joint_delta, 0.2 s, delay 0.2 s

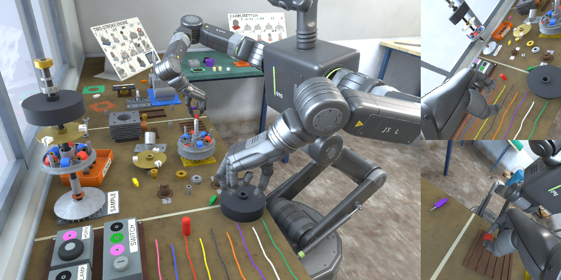R joints 124 54 -122 113 -50 91 60, 341 -249 44, 0 0 -100, -98 17 0, 4, tips 15 33 124, 16 60 125, 7 44 68, -10 40 60, -21 40 55. L joints 134 75 -108 97 112 -67 -20, 506 368 175, 0 0 -100, -77 64 0, 34, tips 15 -22 125, 24 -71 126, 6 -71 125, -10 -41 66, -21 -39 60. Torso joints 164. Base. Camera 779 758 555, -39 -78 -50, -90 44 1

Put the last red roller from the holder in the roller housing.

R577478548468597570554496t502511497i502489496m500500496r500501497l500501497 L500500500499500500499499t500500500i500501500m500500500r500500499l500500500
